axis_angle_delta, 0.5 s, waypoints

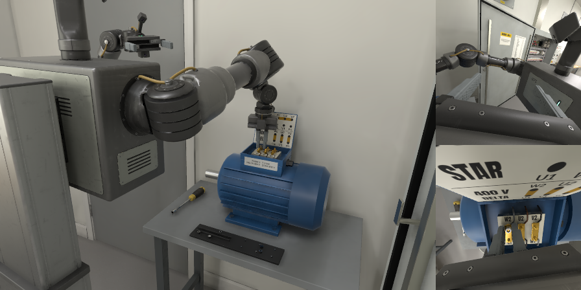R 675 -211 302, 0 0 -100, 25 -97 0, 15. L 370 61 673, -46 -89 -7, -88 46 -6, 110. Base. Camera -394 -632 701, 81 47 -33, 51 -86 2

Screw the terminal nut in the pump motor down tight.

right position: 0.0 0.0 0.0; rotation: 0.00 0.00 1.00 19.0; gripper: 0.8
left position: 0.0 0.0 0.0
base: 0.0 0.0 0.0
